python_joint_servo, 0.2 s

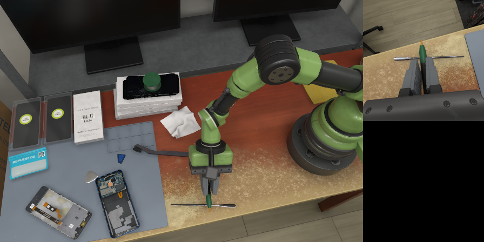R joints 8 60 100 58 51 10, 349 68 71, 14 64 -75, 99 -12 8, 12. Camera 456 250 753, -10 -48 -87, -98 21 0
arm.servo_j([0.141, 1.040, 1.748, 1.019, 0.887, 0.171])
arm.gripper.move(0.012)

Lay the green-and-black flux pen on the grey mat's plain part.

arm.servo_j([0.134, 1.167, 1.354, 0.886, 0.931, 0.412])
arm.gripper.move(0.000)
